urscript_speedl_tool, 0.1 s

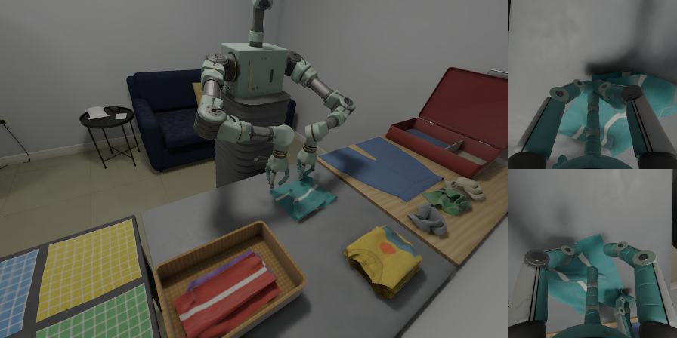R 142 619 714, 0 100 0, 40 0 92, 37, tips 0 -26 146, 23 13 147, -23 13 147. L 298 655 828, 0 100 1, 100 0 4, 0, tips 0 9 145, 5 -3 146, -9 -3 146. Base. Camera 1492, 5 61 79, 100 -8 0

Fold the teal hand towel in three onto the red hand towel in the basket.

speedl(in_tool([0.005, -0.002, 0.015, -0.01, 0.01, -0.04]), a=5) # right
rq_move(190) # right
set_thumb([0.000, 0.000, 0.000]) # right
set_index([0.000, 0.000, 0.000]) # right
set_middle([0.000, 0.000, 0.000]) # right
speedl(in_tool([0.010, -0.001, 0.031, -0.02, -0.02, -0.04]), a=5) # left
rq_move(187) # left
set_thumb([0.000, 0.000, 0.000]) # left
set_index([0.000, 0.000, 0.000]) # left
set_middle([0.000, 0.000, 0.000]) # left
set_base([0.000, 0.000, 0.00])
